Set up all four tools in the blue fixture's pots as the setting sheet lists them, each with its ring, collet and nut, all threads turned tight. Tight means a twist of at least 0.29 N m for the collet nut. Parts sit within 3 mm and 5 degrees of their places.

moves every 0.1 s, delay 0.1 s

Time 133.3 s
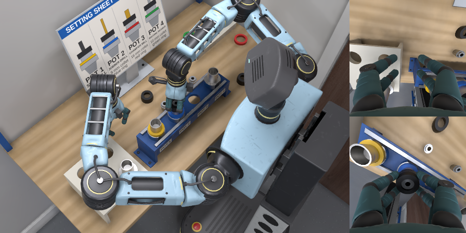C559 R501782430500600500526500596032t519476630i519524631m481522631r481477630e553721484 L448784410500600500562499578040t519528631i519472631m481472631r481528631e454731334

hold
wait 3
R501499500500500500500
hold
hold
hold
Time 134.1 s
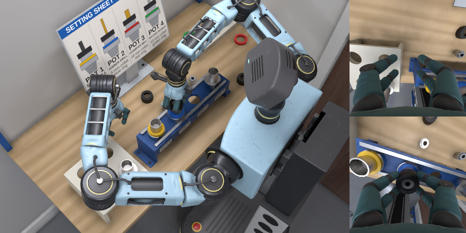C559 R501782430501600500543500590032t519476630i519524631m481522631r481477630e554720484 L448784410500600501562499578040t519528631i519472631m481472631r481528631e453731334

Rt500509498i500484494
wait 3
R501500499t499506499i500488497m500490497r500511497
R500500499500497501500t500502499i500497499m500497499r500503499
R500500499500484501500t500499500i500501500m500501500r500499500
R500500499500468501500t500497500i500503500m500503500r500497500
R500500500500450500500t500494500i500504500m500506500r500494500
R500500500500438500500t500493500i500506500m500508500r500492500
